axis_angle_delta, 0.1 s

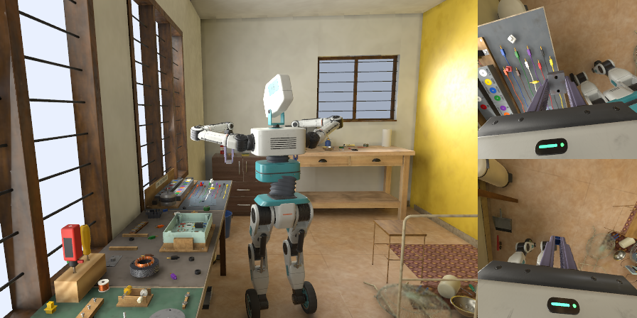R 377 -262 202, 1 0 -100, -20 -98 0, 13. L 380 259 202, 0 0 -100, -33 -95 0, 39. Base. Camera -1899 674 576, 97 -21 -15, -21 -98 -2

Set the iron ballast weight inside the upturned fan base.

right position: 0.1 0.1 0.0; rotation: -0.60 0.80 0.02 0.2; gripper: 0.0
left position: 0.1 0.0 0.1; gripper: 0.0
base: -0.4 0.0 -1.5
